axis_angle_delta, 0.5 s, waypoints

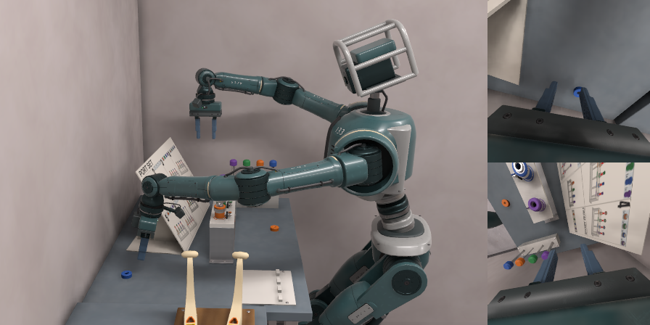R 600 -189 1049, -1 0 -100, 99 14 -1, 45. L 653 307 820, 21 5 -98, -28 96 -1, 44. Base. Camera 97 1616 1525, 19 -94 -29, -98 -20 2

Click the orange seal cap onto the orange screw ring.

right position: 0.0 0.0 0.0; rotation: -0.99 0.08 -0.08 0.1
left position: 0.0 0.0 0.0; rotation: -0.01 0.64 -0.77 0.2
base: 0.1 7.2 -3.3
